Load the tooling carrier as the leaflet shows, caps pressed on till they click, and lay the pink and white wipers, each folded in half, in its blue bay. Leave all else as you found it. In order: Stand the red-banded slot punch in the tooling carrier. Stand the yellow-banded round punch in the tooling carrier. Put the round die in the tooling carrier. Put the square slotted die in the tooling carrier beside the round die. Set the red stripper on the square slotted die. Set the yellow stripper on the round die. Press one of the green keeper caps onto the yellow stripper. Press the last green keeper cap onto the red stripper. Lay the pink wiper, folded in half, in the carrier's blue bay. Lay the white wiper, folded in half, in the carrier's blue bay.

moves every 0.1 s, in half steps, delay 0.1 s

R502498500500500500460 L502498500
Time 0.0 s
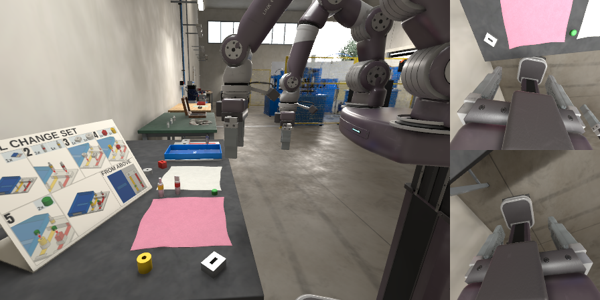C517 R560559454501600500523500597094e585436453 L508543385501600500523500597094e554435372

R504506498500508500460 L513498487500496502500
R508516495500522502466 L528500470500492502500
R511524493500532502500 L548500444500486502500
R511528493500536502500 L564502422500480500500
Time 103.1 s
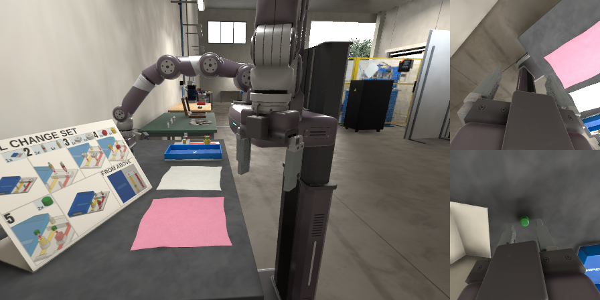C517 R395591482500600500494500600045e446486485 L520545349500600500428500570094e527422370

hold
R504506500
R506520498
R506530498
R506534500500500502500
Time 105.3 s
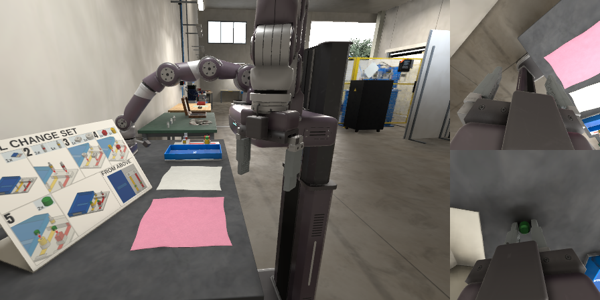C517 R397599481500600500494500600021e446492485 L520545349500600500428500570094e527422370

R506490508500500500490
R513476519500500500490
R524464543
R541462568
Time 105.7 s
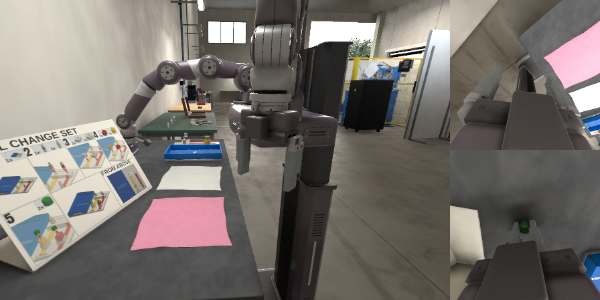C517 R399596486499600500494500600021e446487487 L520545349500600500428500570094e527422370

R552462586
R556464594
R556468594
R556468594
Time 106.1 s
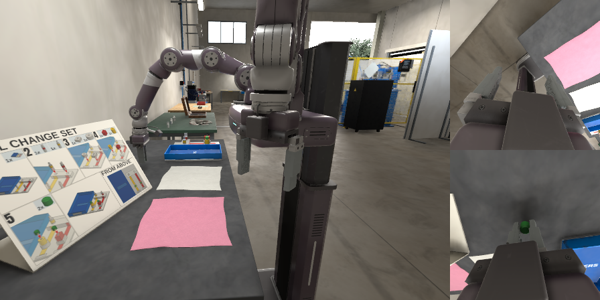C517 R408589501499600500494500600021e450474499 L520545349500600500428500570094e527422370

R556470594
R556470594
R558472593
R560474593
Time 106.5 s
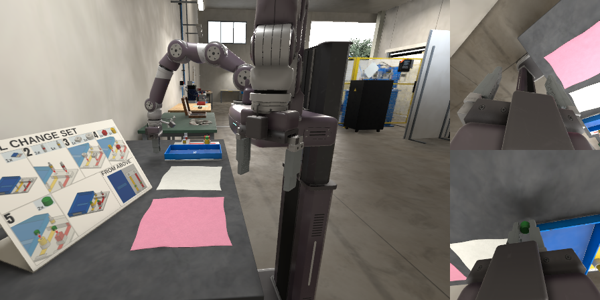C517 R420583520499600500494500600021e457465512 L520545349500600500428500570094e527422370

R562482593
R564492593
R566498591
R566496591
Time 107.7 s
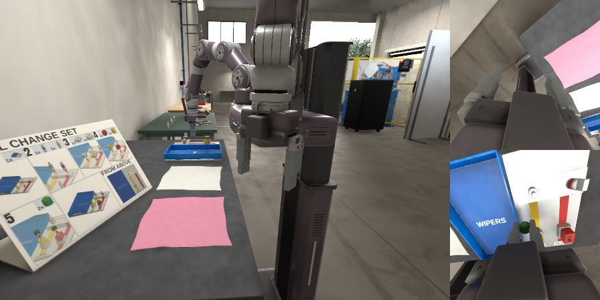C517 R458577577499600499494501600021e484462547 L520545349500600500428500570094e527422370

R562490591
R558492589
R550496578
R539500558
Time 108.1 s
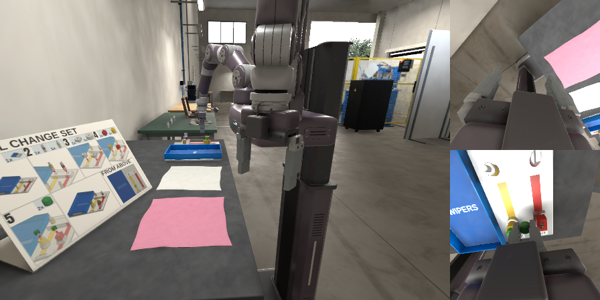C517 R470575596499600499494501600021e493467555 L520545349500600500428500570094e527422370

R524504535
R511510514
R502510504
R500508498
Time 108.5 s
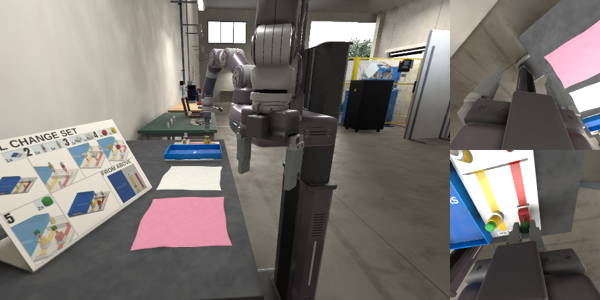C517 R475577602500600499494501600021e495470558 L520545349500600500428500570094e527422370

R500506498502500500500
hold
R500500498
hold
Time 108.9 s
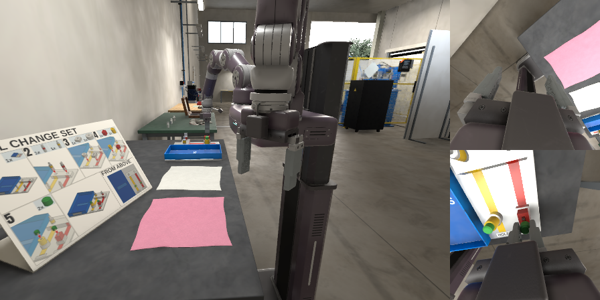C517 R475579602500600500494500600021e494471558 L520545349500600500428500570094e527422370

hold
R500498498
hold
R500498496
hold
R500498496
hold
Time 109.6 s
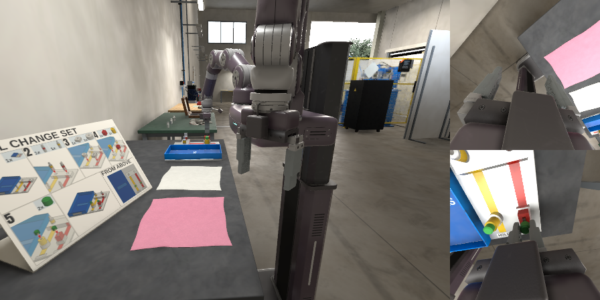C517 R474579602500600500494500600021e494471558 L520545349500600500428500570094e527422370

hold
R500506498
R500514498
R502516498
R502512498
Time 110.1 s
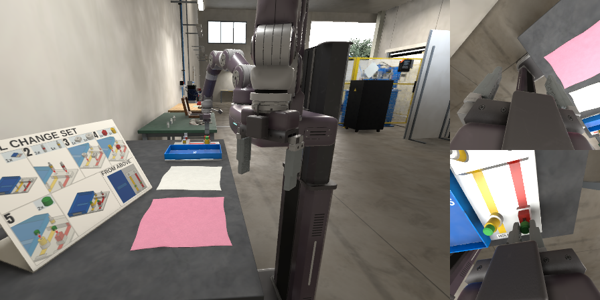C517 R474581602500600500494500600021e494473558 L520545349500600500428500570094e527422370

R500512498
R500510498
R500510500
R502512498
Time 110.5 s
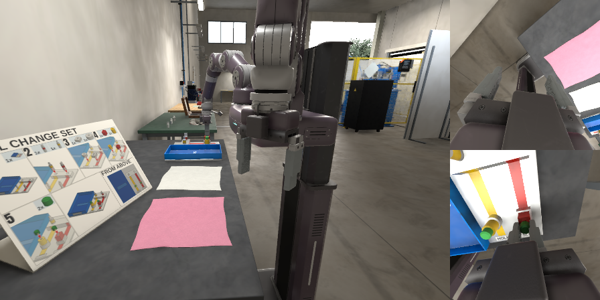C517 R474583602500600500494500600021e494475559 L520545349500600500428500570094e527422370

R502516498
R502520498
hold
hold
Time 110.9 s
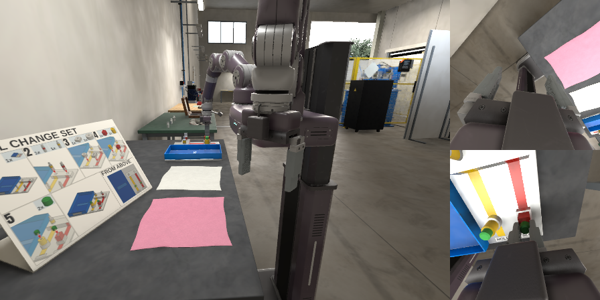C517 R474584602500600501494499600021e494475559 L520545349500600500428500570094e527422370

R500506500
R500496500
R500494500
hold
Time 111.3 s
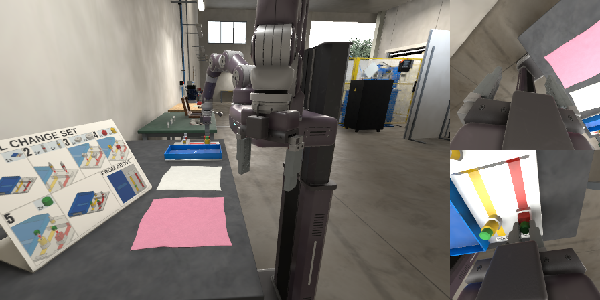C517 R474584602500600500494500600021e494474559 L520545350500600500428500570094e527422370

hold
R500492500500500500527 L502500498500500500460
L502500498500500500460
R502494498 L500500498500500500475
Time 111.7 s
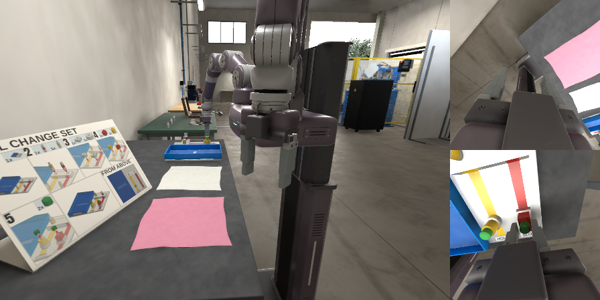C517 R474583602500600500494500600048e494474559 L520545349500600500428500570054e527422370

hold
R502496496 L498502498
R500476490502496500500 L484514497500494500500
R499456476502492500500 L466528496500486500500
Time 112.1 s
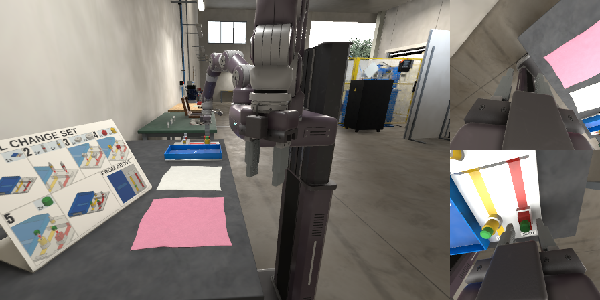C517 R474581601500600500493500600048e494472558 L519546349500600500427500568048e526423369

R497450442500484500500e497430474 L442544495500476500500
R498456410500478500500 L426558495500468502500
R497464392500474500500 L416566504500466502500
R499474386498472500500 L417570514500466502500
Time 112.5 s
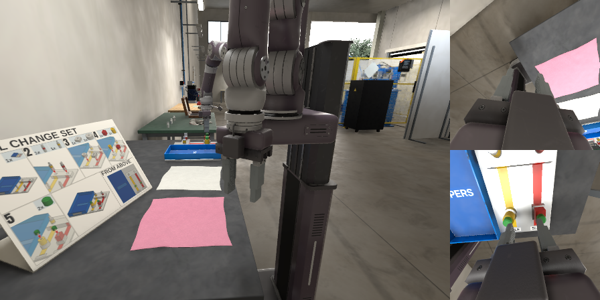C517 R474572585500600501479499598048e493457550 L505557349500600500415500552048e511431358

R497480386498472500500 L421566524500466502500
R497486386498472498500e491474472 L425562533500466502500e439564533
R499492388498472498500e480464451 L428560541500466502500e435560533
R501496386498472500500e480472447 L432558549500464502500e425560531
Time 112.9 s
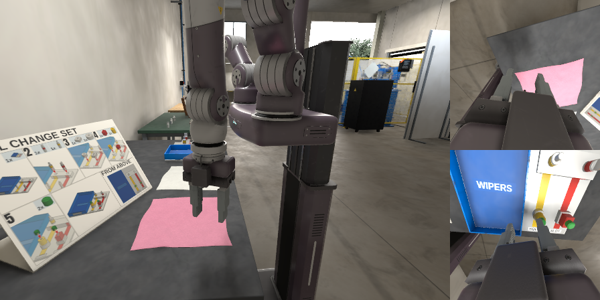C517 R473569562500600501460499592048e489447539 L490572356501600500405501530048e493445359

R499498384498470500500 L432558551500464502500
R499502384498470500500 L436562553500466504500
R499508384498472500500 L444558553500468504500
R499512386498472500500 L452550548502472502500
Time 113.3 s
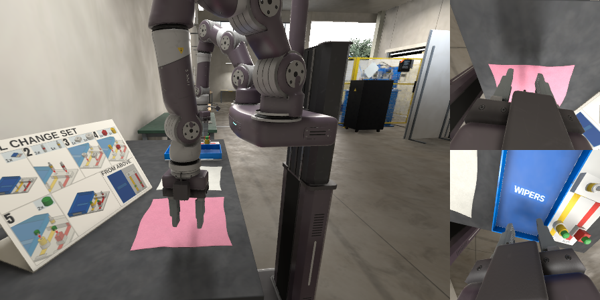C517 R472570538499600501442499581048e483444528 L477585367501600499400501506048e478458368

R499514386498472498500 L466536536502480502500
R499516386500472498500e453510430 L479524523500486502500
R497518388500472500500e451516424 L490510508
R497520388498472502500e454520416 L496502502
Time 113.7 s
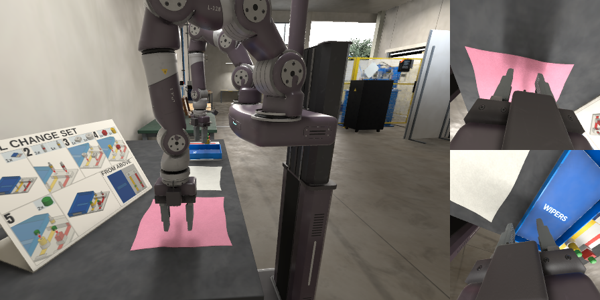C517 R472573515500600501427499568048e473446514 L471590373501600499400501494048e473464373

R497524386498472502500e454526406
R499526386498472500500
R499528388496472500500
R499528388496472500500
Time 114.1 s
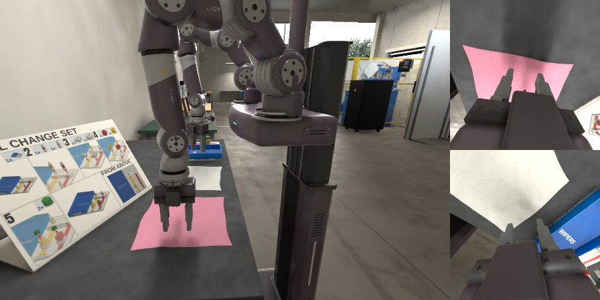C517 R471579492500600501414500552048e465452492 L471590373500600499400500495048e473463373

R499528388498472500500
R499528390498472500500
R499528388496472500500
R499526388496470500500
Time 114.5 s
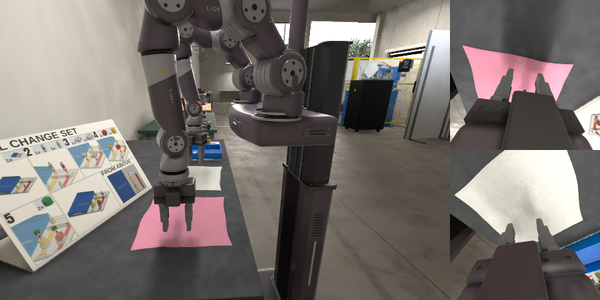C517 R470585469500600501406500534048e465457467 L471590372500600499400500495048e473463373

R499524388498472500500
R499520386498472500500
R499516386496472500500
R497512388496472500500
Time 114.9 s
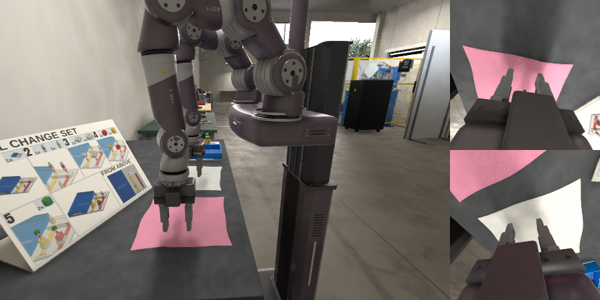C517 R470589446500600501401500514048e473462448 L471590372500600500400500495048e473463373

R497508392498472500500
R498504402500476500500
R501502426500482500500
R502500450498488500500
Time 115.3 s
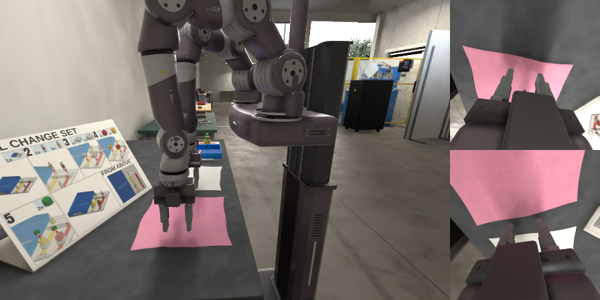C517 R469590425500600501400500496048e479465437 L471591372500600500400500495048e473463373

R501500474
R502500492498498500500
hold
hold
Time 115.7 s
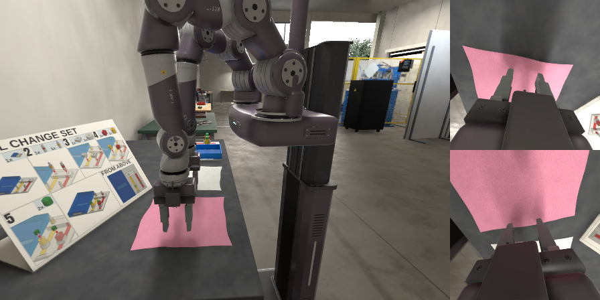C517 R469591423500600500400500494048e480465436 L471590372500600500400500495048e473463373

hold
hold
R502498504 L502498502
R502498506
hold
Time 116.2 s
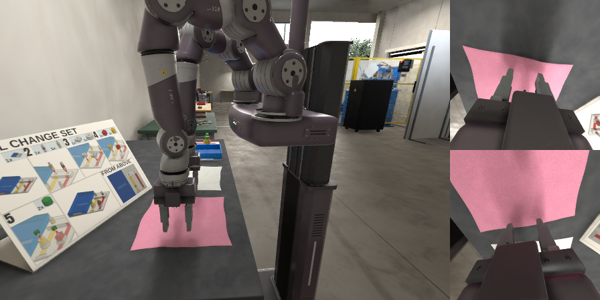C517 R469591423500600500400500494048e480465436 L471591372500600500400500495048e473463373

hold
L502498502
hold
R502508502 L510504500
R504522502500498502500 L520518495
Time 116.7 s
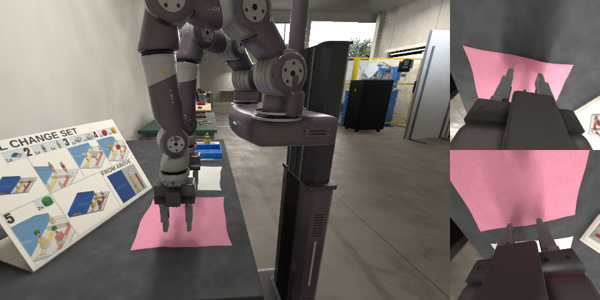C517 R469591423500600500400500494048e480466436 L472591372500600500400500495048e473464373

R506532502 L524530491502498502500
R504534500 L520534493
R502526500 L512526495500498500500
R502516502 L506516500
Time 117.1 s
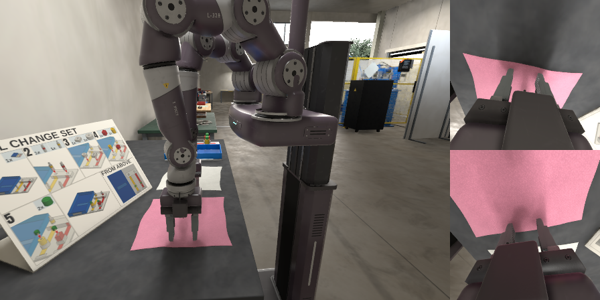C517 R470598423500600500400500493048e479472434 L475598370500600501400500493048e473470369

R502510504 L502510502
R502510504 L502510504
R502510502 L502510504
R502512500 L502514502
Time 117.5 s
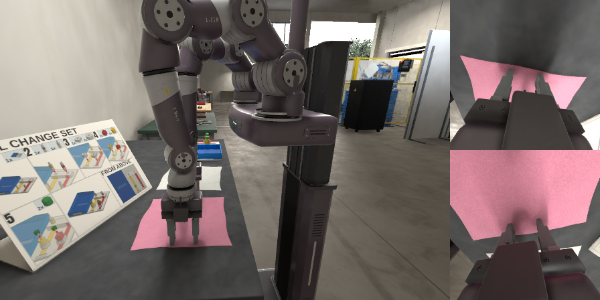C517 R470600423500600500400500493048e479473434 L475599370500600500400500493048e472472369

R500514500 L502516502
hold
hold
R500514500498500500490 L502512502500500502490
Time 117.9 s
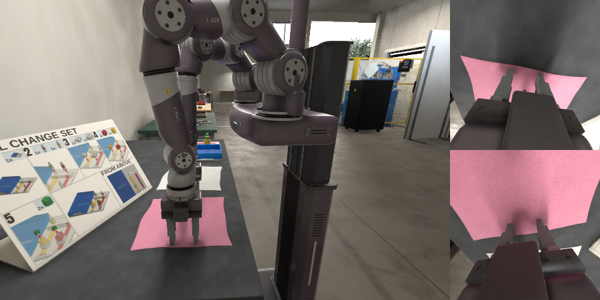C517 R470600423500600501400500493048e478474433 L475599370501600500400501493048e472472369

R500512500498500500490 L502510502500500502490
R498512500498500502490 L500510502502500502490
R498512500498500502490 L498510502502500502490
R498512500500500500490 L496508500500500502490
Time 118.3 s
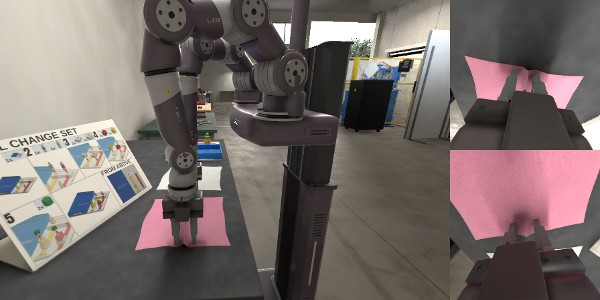C517 R470600423500600500400500493030e478474433 L476599371501600500400501493030e472472369

R496510500500500500490 L496508500500500502490
R496510500498500502490 L496508500500500502490
R498510500498500502490 L496508500500500502490
R498510502498500500490 L496508500500500500492
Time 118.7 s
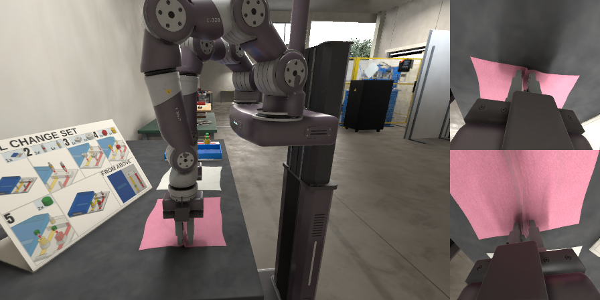C517 R470600423500600500400500493012e479474433 L476599371500600500400500493012e472472369

R496510502500500500494 L496508500500500500494
R496510502500500500495
hold
hold
